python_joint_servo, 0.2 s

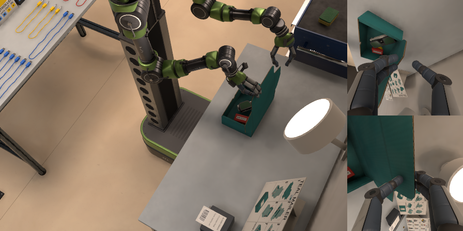R joints -26 -4 117 -7 -99 24, 537 -69 290, 83 1 -56, 56 0 83, 9, tips 0 -13 145, 12 14 147, -12 14 147. L joints 4 -2 107 8 -58 -148, 554 181 231, 21 -45 -87, 90 44 -1, 30, tips 0 24 146, 12 -23 146, -12 -23 147. Torso joints 807. Base. Camera 898 -977 1832, -35 36 -86, 84 53 -12
right.servo_j([-0.453, -0.062, 2.040, -0.121, -1.720, 0.411])
right.gripper.move(0.009)
right.move_thumb(0.000, -0.013, 0.145)
right.move_index(0.012, 0.014, 0.147)
right.move_middle(-0.012, 0.014, 0.147)
left.servo_j([0.078, -0.039, 1.876, 0.135, -1.014, -2.587])
left.gripper.move(0.030)
left.move_thumb(0.000, 0.024, 0.146)
left.move_index(0.012, -0.023, 0.146)
left.move_middle(-0.012, -0.023, 0.147)
torso.move(0.807)
base.move(0.000, 0.000, 0.000)

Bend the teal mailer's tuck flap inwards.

right.servo_j([-0.463, -0.085, 2.056, -0.123, -1.714, 0.421])
right.gripper.move(0.000)
right.move_thumb(0.000, 0.009, 0.133)
right.move_index(0.012, -0.004, 0.139)
right.move_middle(-0.012, -0.004, 0.139)
